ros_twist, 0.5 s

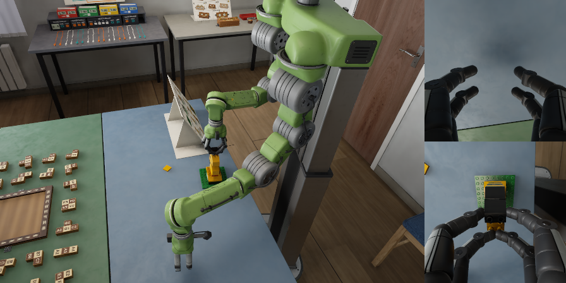R 289 -50 185, 0 1 -100, -99 -14 0, 26, tips 19 -21 146, 18 22 146, -18 6 142, -18 -5 142. L 407 415 117, 0 -1 -100, -3 100 -1, 54, tips 19 35 146, 18 -35 146, -18 -35 147, -18 35 146. Base. Camera 347 933 1074, -3 -76 -65, -100 3 2

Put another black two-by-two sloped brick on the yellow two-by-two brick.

right_twist: {linear: {x: 0.001, y: 0.000, z: 0.001}, angular: {x: -0.02, y: -0.01, z: 0.00}}
right_gripper: {position: 0.042}
right_thumb: {thumb_x: 0.000, thumb_y: -0.030, thumb_z: 0.003}
right_index: {index_x: 0.000, index_y: 0.033, index_z: 0.001}
right_middle: {middle_x: 0.000, middle_y: 0.036, middle_z: 0.008}
right_ring: {ring_x: 0.000, ring_y: -0.037, ring_z: 0.008}
left_twist: {linear: {x: 0.000, y: 0.000, z: 0.000}, angular: {x: 0.00, y: 0.00, z: 0.00}}
left_gripper: {position: 0.054}
left_thumb: {thumb_x: 0.000, thumb_y: 0.000, thumb_z: 0.000}
left_index: {index_x: 0.000, index_y: 0.000, index_z: 0.000}
left_middle: {middle_x: 0.000, middle_y: 0.000, middle_z: 0.000}
left_ring: {ring_x: 0.000, ring_y: 0.000, ring_z: 0.000}
cmd_vel: {linear: {x: 0.000, y: 0.000}, angular: {z: 0.000}}
